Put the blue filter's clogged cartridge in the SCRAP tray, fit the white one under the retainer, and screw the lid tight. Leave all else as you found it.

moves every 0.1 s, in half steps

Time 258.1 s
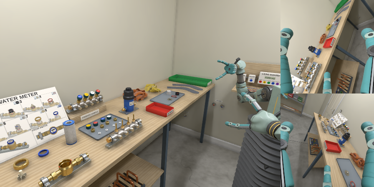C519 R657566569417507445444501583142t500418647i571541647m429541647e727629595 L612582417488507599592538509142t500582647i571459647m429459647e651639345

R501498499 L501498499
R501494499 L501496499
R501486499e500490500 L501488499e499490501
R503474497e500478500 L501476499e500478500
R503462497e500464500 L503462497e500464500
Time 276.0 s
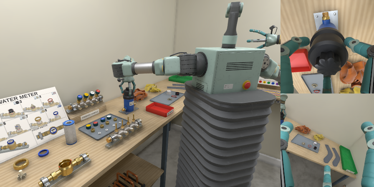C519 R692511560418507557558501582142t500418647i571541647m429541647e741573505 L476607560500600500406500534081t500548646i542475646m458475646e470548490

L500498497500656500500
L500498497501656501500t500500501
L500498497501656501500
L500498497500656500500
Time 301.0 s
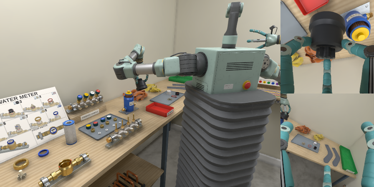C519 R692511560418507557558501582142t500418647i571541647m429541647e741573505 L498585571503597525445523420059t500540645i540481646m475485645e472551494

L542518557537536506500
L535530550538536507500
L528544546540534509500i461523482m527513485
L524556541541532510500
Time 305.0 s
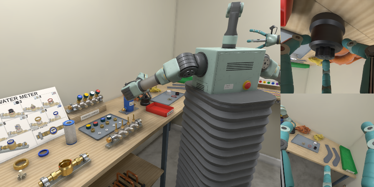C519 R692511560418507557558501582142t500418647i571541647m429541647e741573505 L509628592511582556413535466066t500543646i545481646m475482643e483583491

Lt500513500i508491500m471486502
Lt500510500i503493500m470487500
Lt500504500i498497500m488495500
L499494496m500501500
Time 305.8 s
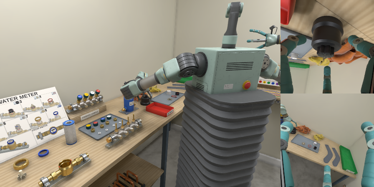C519 R692511560418507557558501582142t500418647i571541647m429541647e741573505 L509624591510583555413534465096t500556646i549472647m451472646e481581490

L489382466485484493500
L485376465477476488500t500498500i497502500m504502500
L481382463470468487500t500490500i490506500m510506500
L478396463468464487500m510506500
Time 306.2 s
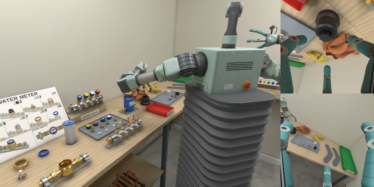C519 R692511560418507557558501582142t500418647i571541647m429541647e741573505 L506607586509587548419534453089t500553646i546474647m455474647e477570492

L472414463465462487500t500491500i490506500m510506500
L465430461466462488500t500489500i489506500m510506500
L458446460468460490500t500489500i489506500m510506500
L452458457466460491500t500489500i489506500m510506500
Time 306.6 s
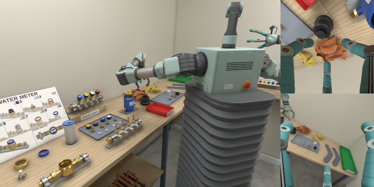C519 R692511560418507557558501582142t500418647i571541647m429541647e741573505 L502596580506594533432528432061t500539646i533481647m467481647e475560496

L447468454468460493500t500488500i489506500m510506500
L441478451468460495500t500489500i495503500m509505500
L434484447469460497500t500495500i495503500m504503500
L427490443469458500500i498501499m501501500
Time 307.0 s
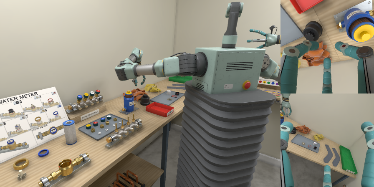C519 R692511560418507557558501582142t500418647i571541647m429541647e741573505 L493592573503598518448517416038t500527646i524486647m477487647e474553496

L419496437470462501500t500495498i491505497m507504497
L416500437473466501500t500498500i498501500m502501500
L424502443479474501500t500495499i494503498m506503498
L440504453484480501500t500501501i503499501m498499501
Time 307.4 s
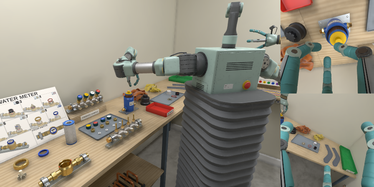C519 R692511560418507557558501582142t500418647i571541647m429541647e741573505 L481592564501600504465504406031t500524646i519489646m480489646e471548493

L461502469i502499501
hold
L492500491
hold
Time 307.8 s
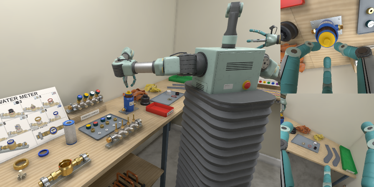C519 R692511560418507557558501582142t500418647i571541647m429541647e741573505 L476593560500600500470500405033t500525646i521488647m479488646e470547491

hold
hold
L499512499
L499528499
L499548499
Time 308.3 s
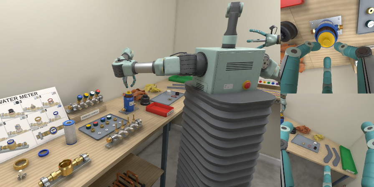C519 R692511560418507557558501582142t500418647i571541647m429541647e741573505 L476594560500600500470500405033t500525646i521488647m478488646e471548491

L501556499
L501554499
L501544499
L500530497
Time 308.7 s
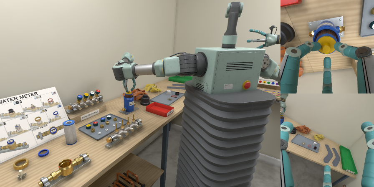C519 R692511560418507557558501582142t500418647i571541647m429541647e741573505 L476602561500600500470500405033t500525646i521488647m478488646e471553491

hold
hold
Lt500496500i496502500m503501500
Lt500489500i491505500m509505500
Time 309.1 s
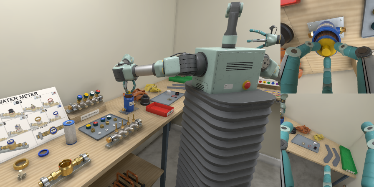C519 R692511560418507557558501582142t500418647i571541647m429541647e741573505 L476605560500600500470500405033t500524646i521488647m479488646e471554490

Lt500496499i494503498m505502499
Lt500498500i497501500m501501500
Lt500496500i497502500m504502500
Lt500497501m503502501
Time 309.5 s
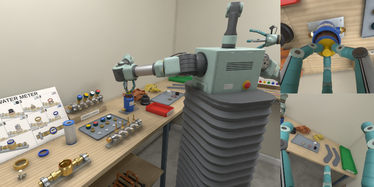C519 R692511560418507557558501582142t500418647i571541647m429541647e741573505 L476605560500600500470500405021t500518646i515491647m483490646e471554490

Lt500496500i497502500
Lt500498499i496503498m503502499
Lt500492496i489506494m509506494
Lt500488493i483510489m515509490
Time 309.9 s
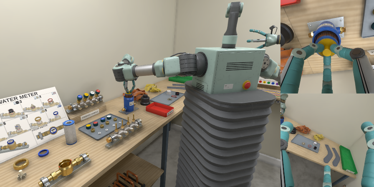C519 R692511560418507557558501582142t500418647i571541647m429541647e741573505 L476605560500600500470500405016t500516646i514492647m486492647e471554490

Lt500489494i485509491m514508491
Lt500488494i483509490m515508491
Lt500487493i482510489m516509490
hold
